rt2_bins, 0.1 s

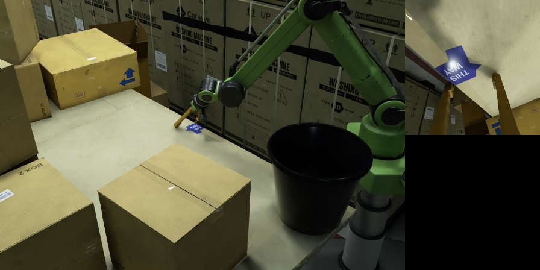R 846 -210 928, 40 -37 -84, 83 54 16, 96. Camera 712 1433 1912, 3 -84 -54, -100 -3 -2

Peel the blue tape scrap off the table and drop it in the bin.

0 129 129 128 128 128 128 0
